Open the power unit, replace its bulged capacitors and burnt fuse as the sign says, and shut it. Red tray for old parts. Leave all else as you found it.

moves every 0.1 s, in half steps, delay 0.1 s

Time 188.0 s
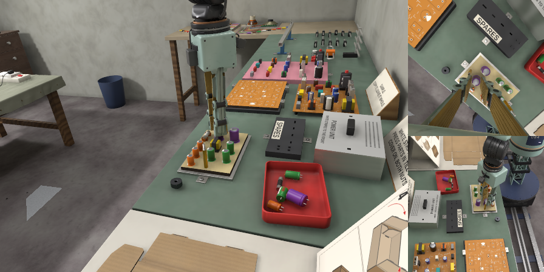C528 R508588429500600500527500404030e457404391

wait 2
R500496500
R500488500
R500470500
R502450500
R508430499500498500500
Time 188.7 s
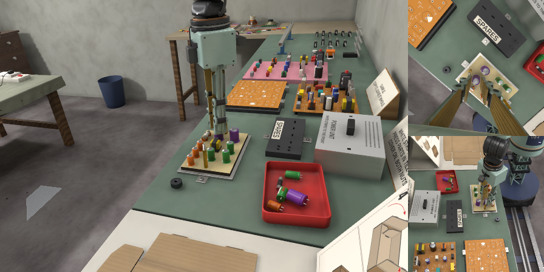C528 R508585429500600500527500404030e456402390

R519426495500494502500
R545442489500486502500
R570464480500478502505
R591486477500472500500
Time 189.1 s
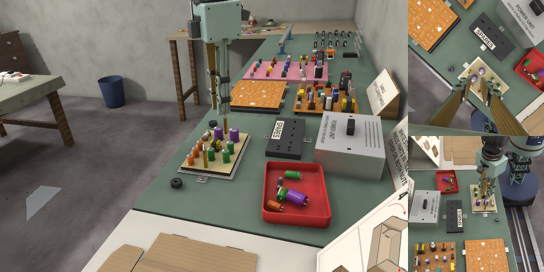C528 R513571428501600500531500405030e453395384

R601496473500468500500
R605502473500468500500
R607502470500466498500
R607502470499466496500
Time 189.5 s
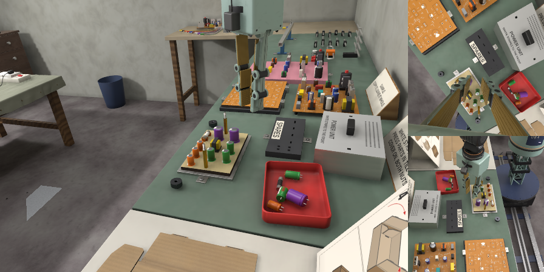C528 R533569423499600500552501414035e463401379

R609502472499466496500
R607502472499466496500
R607502472501466496500
R605502473501468496500
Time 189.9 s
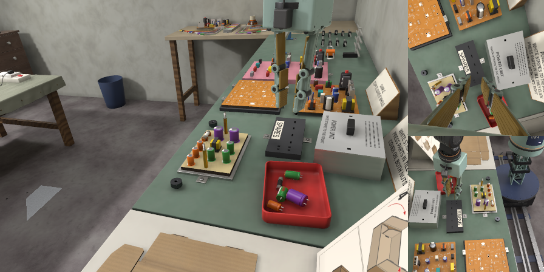C528 R555569417498600500571501430035e474411374

R605504473501468496500
R601508475499468496500
R591512477499472496500
R564522483501480496500
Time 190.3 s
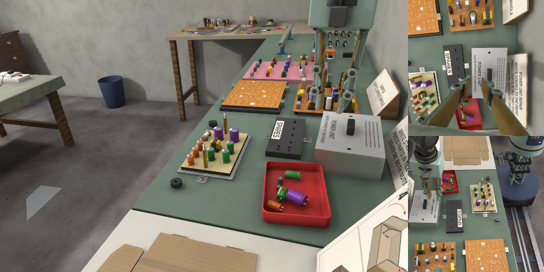C528 R577569411498600500586502449035e485425370

R539528490501488494500
R518526497501494494500
R506516501
R500506500
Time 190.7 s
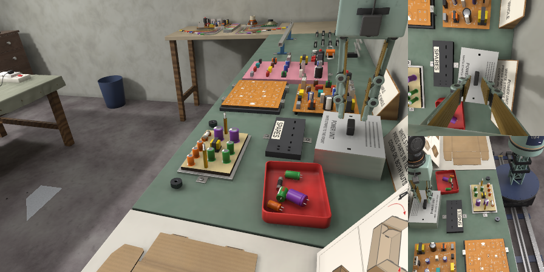C528 R587574408499600500591501459035e491434368

hold
hold
hold
R500502500
